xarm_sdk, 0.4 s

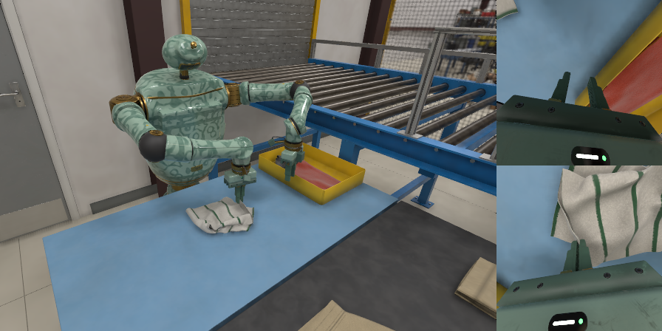R 462 12 49, 0 -4 -100, -17 -98 4, 2. L 510 228 103, 0 0 -100, -35 93 0, 34. Base. Camera 1167 -523 655, -69 56 -46, 62 78 3
right.set_servo_cartesian([461.8, 11.7, 49.1, 178.0, -0.6, -10.0])
right.set_gripper_position(16)
left.set_servo_cartesian([510.5, 227.8, 103.4, 179.7, 0.1, -159.2])
left.set_gripper_position(263)
base.move(0.0, 0.0, 0.0)

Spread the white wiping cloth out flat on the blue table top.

right.set_servo_cartesian([447.1, -91.8, 100.5, 179.1, -0.1, -15.2])
right.set_gripper_position(42)
left.set_servo_cartesian([502.8, 151.1, 88.9, 179.6, 0.1, -160.5])
base.move(0.0, 0.1, 0.0)
